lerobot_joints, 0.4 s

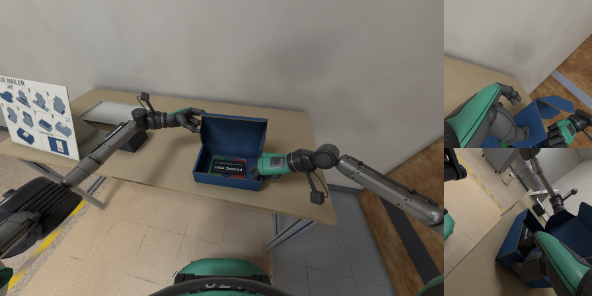R joints 23 60 -36 121 79 -51 -48, 407 -135 850, 23 8 -97, 15 98 12, 3, tips 14 38 123, 22 56 125, 5 57 124, -10 43 56, -22 41 51. L joints 51 33 -43 65 130 -64 -6, 560 72 967, -45 -87 -22, -88 47 -3, 54, tips 14 -13 124, 24 -82 126, 6 -82 125, -10 -40 66, -21 -39 60. Torso joints 263. Base. Head 0 42. Camera 127 0 1316, 67 1 -74, 1 -100 0
{"right_j1.pos": 22.9, "right_j2.pos": 60.3, "right_j3.pos": -35.9, "right_j4.pos": 121.0, "right_j5.pos": 79.0, "right_j6.pos": -51.0, "right_j7.pos": -48.2, "right_grip.pos": 3, "right_thumb_x.pos": 14.0, "right_thumb_y.pos": 38.5, "right_thumb_z.pos": 123.5, "right_index_x.pos": 22.1, "right_index_y.pos": 56.3, "right_index_z.pos": 125.2, "right_middle_x.pos": 4.6, "right_middle_y.pos": 56.9, "right_middle_z.pos": 124.3, "right_ring_x.pos": -10.1, "right_ring_y.pos": 43.0, "right_ring_z.pos": 55.7, "right_little_x.pos": -22.0, "right_little_y.pos": 41.5, "right_little_z.pos": 50.7, "left_j1.pos": 51.1, "left_j2.pos": 32.9, "left_j3.pos": -42.9, "left_j4.pos": 64.6, "left_j5.pos": 130.3, "left_j6.pos": -63.6, "left_j7.pos": -5.6, "left_grip.pos": 56, "left_thumb_x.pos": 14.4, "left_thumb_y.pos": -12.7, "left_thumb_z.pos": 124.1, "left_index_x.pos": 23.7, "left_index_y.pos": -82.0, "left_index_z.pos": 125.7, "left_middle_x.pos": 6.4, "left_middle_y.pos": -81.6, "left_middle_z.pos": 125.2, "left_ring_x.pos": -9.9, "left_ring_y.pos": -40.1, "left_ring_z.pos": 66.2, "left_little_x.pos": -21.3, "left_little_y.pos": -39.1, "left_little_z.pos": 59.7, "t1.pos": 263.3, "forward.pos": 0.0, "left.pos": 0.0, "turn_left.pos": 0.0, "pan.pos": 0.4, "tilt.pos": 41.8}

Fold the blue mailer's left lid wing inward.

{"right_j1.pos": 22.8, "right_j2.pos": 59.7, "right_j3.pos": -36.4, "right_j4.pos": 120.0, "right_j5.pos": 78.9, "right_j6.pos": -50.9, "right_j7.pos": -48.9, "right_grip.pos": 0, "right_thumb_x.pos": 17.1, "right_thumb_y.pos": 71.5, "right_thumb_z.pos": 107.4, "right_index_x.pos": 19.5, "right_index_y.pos": 35.3, "right_index_z.pos": 115.2, "right_middle_x.pos": 4.7, "right_middle_y.pos": 40.7, "right_middle_z.pos": 115.2, "right_ring_x.pos": -10.4, "right_ring_y.pos": 42.4, "right_ring_z.pos": 56.0, "right_little_x.pos": -21.4, "right_little_y.pos": 41.0, "right_little_z.pos": 51.0, "left_j1.pos": 50.9, "left_j2.pos": 32.1, "left_j3.pos": -43.4, "left_j4.pos": 65.6, "left_j5.pos": 129.5, "left_j6.pos": -62.5, "left_j7.pos": -5.0, "left_grip.pos": 11, "left_thumb_x.pos": 16.8, "left_thumb_y.pos": -39.9, "left_thumb_z.pos": 119.8, "left_index_x.pos": 22.5, "left_index_y.pos": -67.5, "left_index_z.pos": 124.2, "left_middle_x.pos": 5.9, "left_middle_y.pos": -67.7, "left_middle_z.pos": 122.6, "left_ring_x.pos": -9.9, "left_ring_y.pos": -40.0, "left_ring_z.pos": 61.0, "left_little_x.pos": -20.4, "left_little_y.pos": -40.2, "left_little_z.pos": 54.8, "t1.pos": 263.0, "forward.pos": 0.0, "left.pos": 0.0, "turn_left.pos": 0.0, "pan.pos": 0.4, "tilt.pos": 41.8}
